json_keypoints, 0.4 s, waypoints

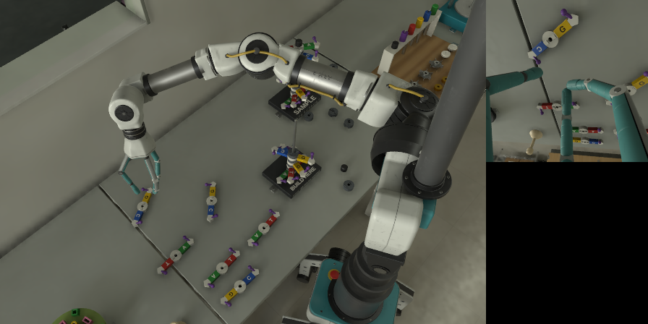R 676 52 882, -15 26 -95, -88 -47 1, 27, tips 0 -47 200, 6 3 200, -6 3 199. Base. Camera 152 492 1936, 24 -49 -84, -93 -37 -6
{"arm": {"points": [693.8, 21.0, 996.2, 697.1, 63.3, 881.5, 655.3, 41.2, 881.9], "thumb": [0.0, -46.7, 199.7], "index": [5.8, 2.9, 200.0], "middle": [-6.1, 3.0, 199.4]}, "base": [0.0, 0.0, 0.000]}

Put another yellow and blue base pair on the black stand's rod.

{"arm": {"points": [718.7, 36.3, 920.3, 738.2, 74.6, 805.8, 691.7, 69.9, 805.9], "thumb": [0.0, -46.9, 199.7], "index": [5.1, 3.0, 199.9], "middle": [-5.9, 3.0, 199.3]}, "base": [0.1, -0.1, 0.000]}
